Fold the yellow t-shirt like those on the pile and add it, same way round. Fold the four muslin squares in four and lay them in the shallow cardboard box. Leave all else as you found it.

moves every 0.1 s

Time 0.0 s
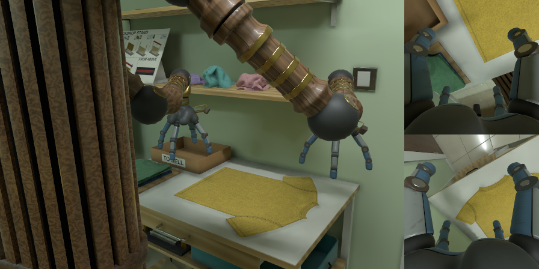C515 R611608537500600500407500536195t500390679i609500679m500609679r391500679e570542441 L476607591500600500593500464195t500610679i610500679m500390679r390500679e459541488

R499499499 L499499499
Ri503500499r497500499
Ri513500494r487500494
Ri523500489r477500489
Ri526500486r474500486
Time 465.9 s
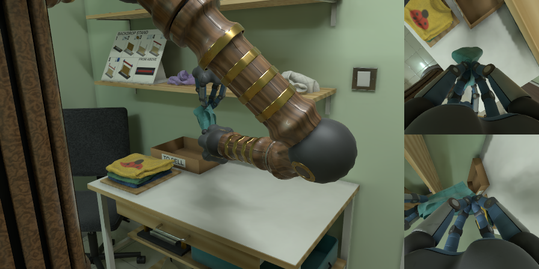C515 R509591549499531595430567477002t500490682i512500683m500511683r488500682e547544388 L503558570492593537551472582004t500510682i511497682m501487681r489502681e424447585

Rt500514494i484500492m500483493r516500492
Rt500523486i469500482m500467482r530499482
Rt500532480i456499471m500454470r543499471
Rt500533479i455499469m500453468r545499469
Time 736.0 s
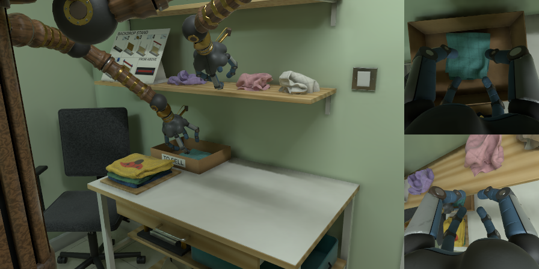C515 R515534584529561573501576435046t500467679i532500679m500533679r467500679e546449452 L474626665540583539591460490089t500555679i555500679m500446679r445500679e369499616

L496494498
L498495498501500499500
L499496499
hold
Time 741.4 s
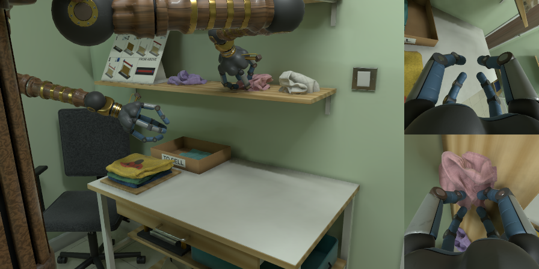C515 R539544613535571561414550491042t500469679i531500679m500531679r469500679e547483471 L455585588590544504543410510044t500532679i532500679m500468679r468500679e293526598

L500499499
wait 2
R500500498
R500502498
hold
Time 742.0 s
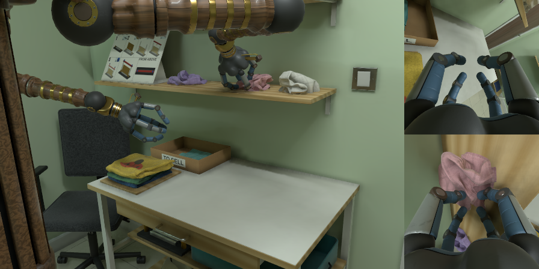C515 R539544613535571561414550491042t500469679i531500679m500531679r469500679e547484471 L455585588590544504543410510044t500532679i532500679m500468679r468500679e293526598

R500501499
R500501499
R499501499i501500500
R500502499
R500502499
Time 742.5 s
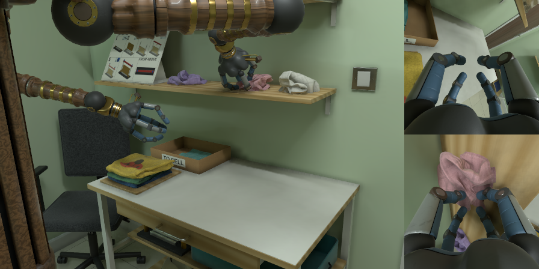C515 R539545613535571561414550491041t500469679i530499678m499529678r469500679e547484471 L455585588590544504543410510044t500532679i532500679m500468679r468500679e293526598

Rm501502501
Ri503502501
Rm502503501
Ri503502502
Ri504502502m502504502
Rt500502499i500502500m501500500r502500499
R500502498t500506498i494501498m501494498r508500497
R499503498t500511495i486501493m501486493r516500493
R499502498t500516492i479501489m501478489r523500488
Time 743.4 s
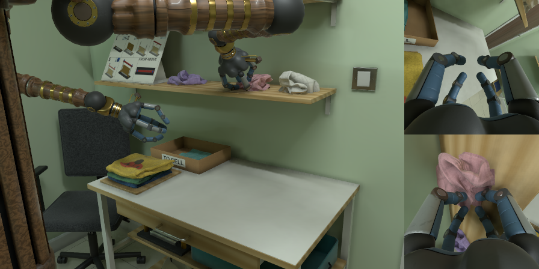C515 R539546613535571561414550491028t500475677i523499676m500523676r477500676e547485471 L455585588590544504543410510044t500532679i532500679m500468679r468500679e293526598

R499500498t500517491i476501486m500476486r524500486
R499500497t500507497i491500495m500490495r509500495
Rt500497502i502501502m500502502r498501502
R500500498m500501502
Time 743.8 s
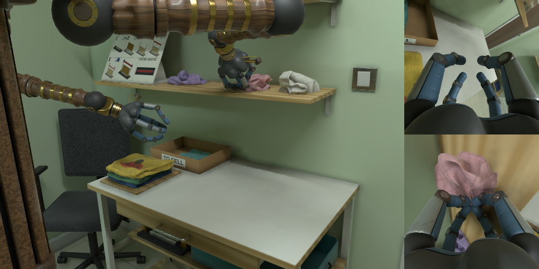C515 R539546613535571561414550491008t500484672i513499671m500513671r488499671e547485470 L455585588590544504543410510044t500532679i532500679m500468679r468500679e293526598

R500500498t500499501i500501501r500501501
R499501498m500499500
R499501498i498500500m500498499
R499500497t500501500r502500500
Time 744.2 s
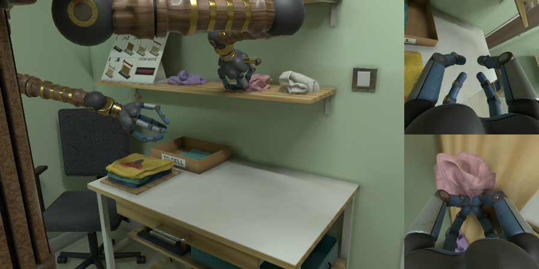C515 R539547612535571561414550491010t500483673i514500672m500514672r487500672e547485470 L455585588590544504543410510044t500532679i532500679m500468679r468500679e293526598

R499500497
Rt500502500i498500499m501497499
R499500498r502500499
R499501498i497501499
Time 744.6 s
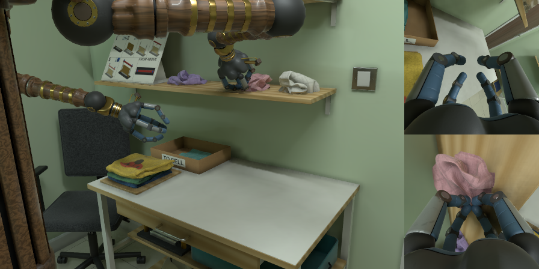C515 R539547612535571561414550491009t500484674i513499672m499513672r488500672e547486470 L455585588590544504543410510044t500532679i532500679m500468679r468500679e293526598

Rt500502500m501497499r503500499
Rt500503499i495501498m501495498r505500498
Rt500506497i492501496m501491496r508501496
Rt500508495i488501493m501488493r512501493
Rt500511494i485501491m501485491r515501491
Rt500513493i482501489m500482489r517501489
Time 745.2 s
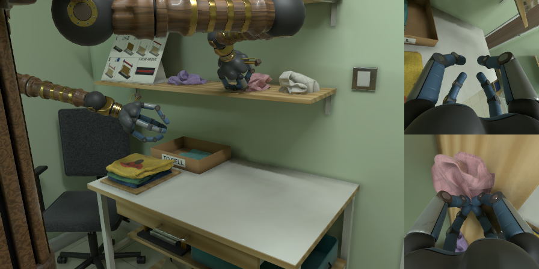C515 R539548612535571561414550491006t500485674i512499673m500511673r490499672e547486470 L455585588590544504543410510044t500532679i532500679m500468679r468500679e293526598

Rt500515491i479501486m500480486r519501486
Rm500480486r519501487
Rt500515491i478500486m501481487
hold
R499498498i478500485
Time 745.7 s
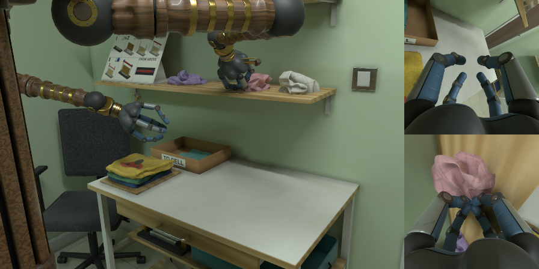C515 R539547612535571561414550491003t500486675i512500674m499510672r491497672e547486470 L455585588590544504543410510044t500532679i532500679m500468679r468500679e293526598

R499494498m501480486r519503487
R499489498t500513492i480500487m501483489r516503490
R498484496t500508496i488500493m501490495r508502496
R497482495t500503498i494500497m501496498r502502499
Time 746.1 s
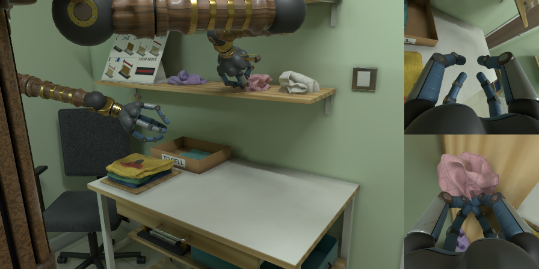C515 R538543611535571561414550491004t500486675i513500674m499510673r492498672e548483469 L455585588590544504543410511044t500532679i532500679m500468679r468500679e293526598

R496482494t500504498i493500497r503502499
R496483494m501495497
R496484493m501494497r504502498e500489499
R496484492e500490499
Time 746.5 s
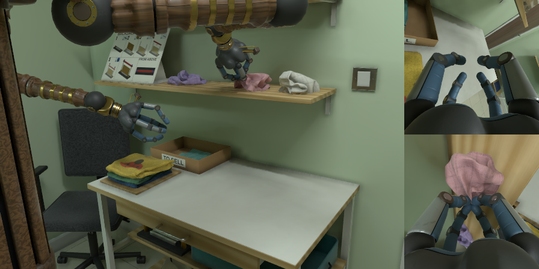C515 R536536609535571561414550491005t500486676i512501674m500510673r491499673e548479468 L455585588590544504543410510044t500532679i532500679m500468679r468500679e293526598

R495484491t500505497i493499496r505501497e500490498
R494485490
R493485489
R494486489
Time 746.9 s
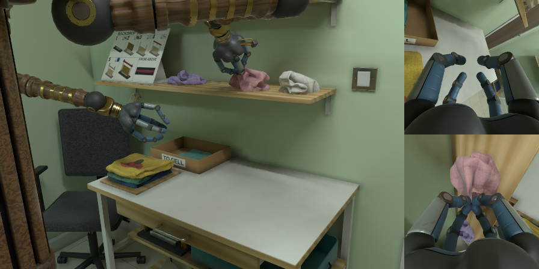C515 R534529605535571562414550491004t500486676i512501674m500510673r491499673e549474465 L455585588590544504543410510044t500532679i532500679m500468679r468500679e293526598

R495489489
R496491491
R496493493
R497496495
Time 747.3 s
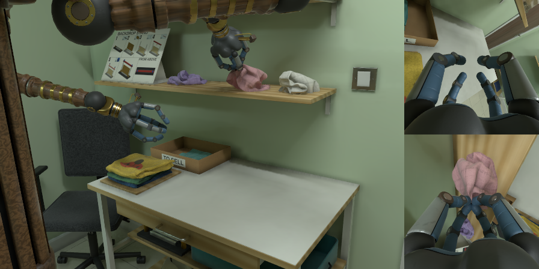C515 R532526601535571562414550491004t500486676i512501674m500510673r491499673e549472462 L455585588590544504543410510044t500532679i532500679m500468679r468500679e293526598

hold
hold
hold
hold
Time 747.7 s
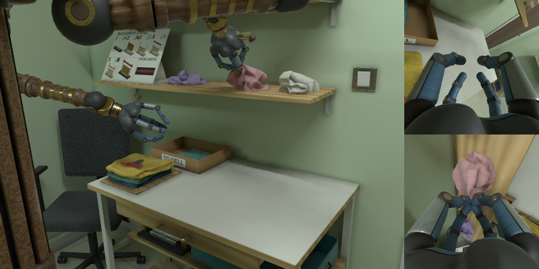C515 R532525601535571561414550491004t500486676i512501674m500510673r491499673e549472462 L455585588590544504543410510044t500532679i532500679m500468679r468500679e293526598

hold
hold
hold
hold
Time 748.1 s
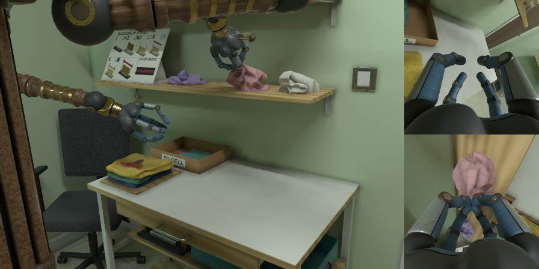C515 R532525601535571561414550491004t500486676i512501674m500510673r491499673e549472462 L455585588590544504543410510044t500532679i532500679m500468679r468500679e293526598

hold
hold
hold
hold
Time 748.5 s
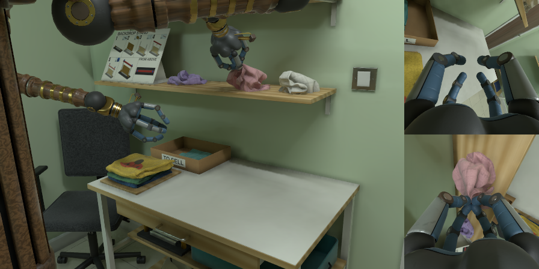C515 R532525601535571561414550491004t500486676i512501674m500510673r491499673e549472462 L455585588590544504543410510044t500532679i532500679m500468679r468500679e293526598

R498495495
R495491492
R493487488
R491485486
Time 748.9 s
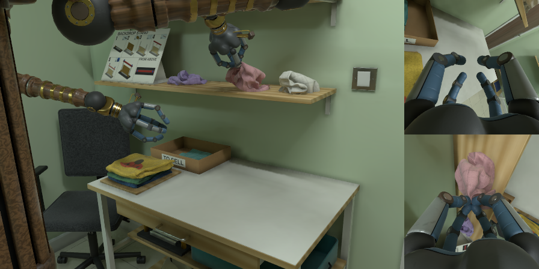C515 R530522598535571561414550491004t500486676i512501674m500510673r491499673e549470460 L455585588590544504543410510044t500532679i532500679m500468679r468500679e293526598

R490485485
R490487485
R490489484e500491493
R490491484e500492493
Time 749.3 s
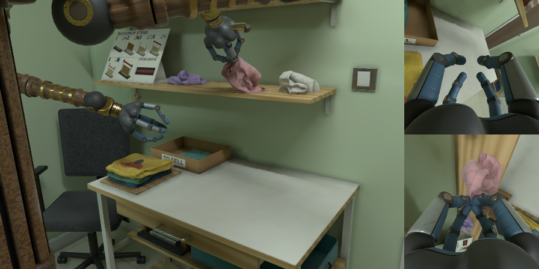C515 R526517592535571562414550491004t500486676i512501674m500510673r491499673e550466456 L455585588590544504543410510044t500532679i532500679m500468679r468500679e293525598

R490494484e500495494
R490497483
R490499482
R489500482
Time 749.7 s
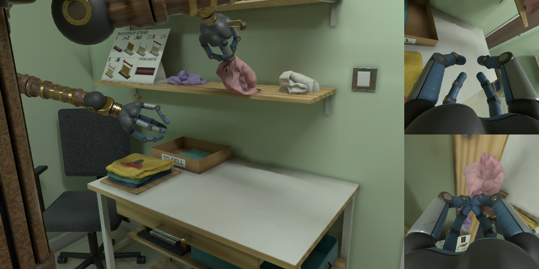C515 R522515584535571562414550491004t500486676i512501674m500510673r491499673e550464451 L455585588590544504543410510044t500532679i532500679m500468679r468500679e293525598

R489501482
R488502481
R488502481
R489502481
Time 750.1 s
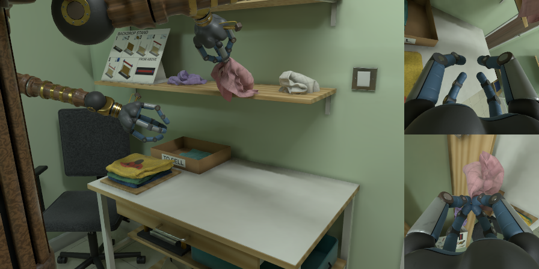C515 R517516576535570562414550491004t500486676i512501674m500510673r491499673e551464447 L455585588590544504543410510044t500532679i532500679m500468679r468500679e293525598

R489503482e500500494
R489504482e500500494
R490504482e500500493
R490505483e501502493
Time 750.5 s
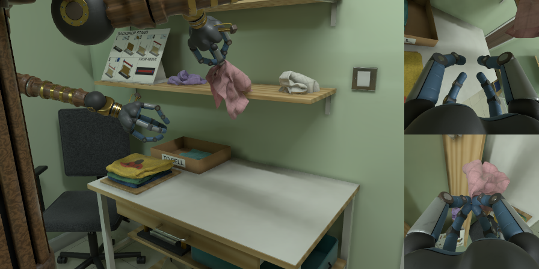C515 R513518569535571562414550491004t500486676i512501674m500510673r491499673e551464443 L455585588590544504543410510044t500532679i532500679m500468679r468500679e293525598

R490507484e501504495
R491509484e501505495
R492511484
R492512484
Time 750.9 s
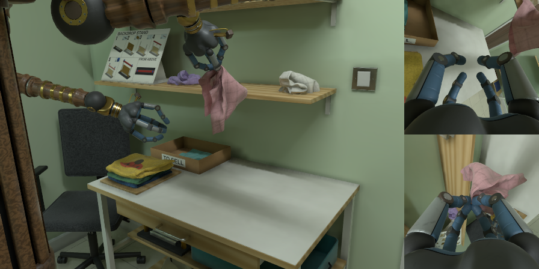C515 R509522562535571562414550491004t500486676i512501674m500510673r491499673e552466439 L455585588590544504543410510044t500532679i532500679m500468679r468500679e293525598

R492511486
R493510488
R495508491
R496506493
